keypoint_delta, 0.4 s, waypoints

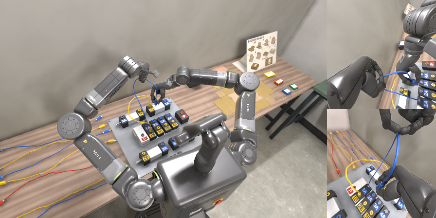R 38 795 728, -12 95 -29, -84 6 54, 8, tips 14 33 124, 25 57 125, 5 56 125, -10 43 56, -22 42 51. L -31 659 747, 6 98 18, -26 19 -95, 0, tips 17 -40 107, 19 -53 109, 7 -45 63, -10 -43 56, -22 -42 51. Base. Camera 1863, 7 76 64, 100 -10 0

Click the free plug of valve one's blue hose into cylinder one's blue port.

R537503578484505519498502512t502521492i497489495m500491496r500501500l500500500 L529520576498500502498499503t501492495i502509494m500500500r500500500l500500500 B500500500
